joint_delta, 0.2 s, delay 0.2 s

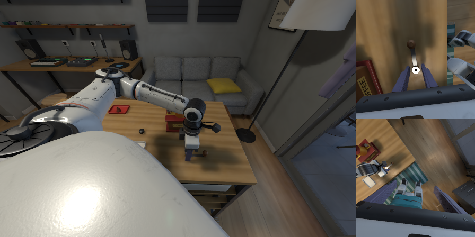R joints 153 10 -116 75 -29 100 -124, 370 -40 435, 0 0 -100, 0 -100 0, 128. L joints 80 60 -96 122 79 -83 19, 364 251 15, -3 3 -100, -70 -71 0, 39. Torso joints 391. Base. Head 47 42. Camera 127 61 507, 51 54 -67, 73 -68 0

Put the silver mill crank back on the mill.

L500499500499500500498461 B500500500
